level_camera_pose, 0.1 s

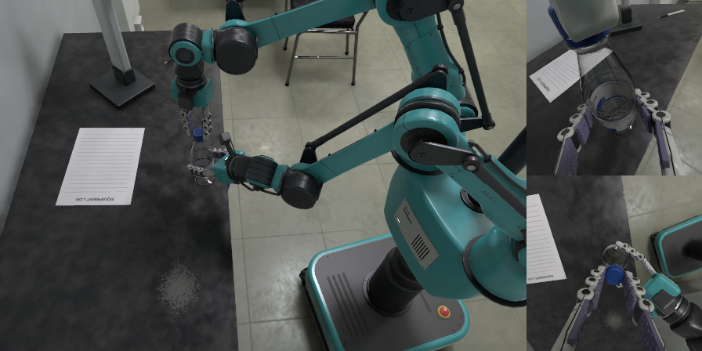R -134 751 675, 0 100 0, 95 0 -32, 30. L -133 881 674, -64 56 53, 64 0 77, 61. Camera 976, 4 81 58, 100 -4 0
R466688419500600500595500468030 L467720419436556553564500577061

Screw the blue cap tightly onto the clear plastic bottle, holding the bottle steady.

R466689419500600500586500450020 L467720419436555553564500577060
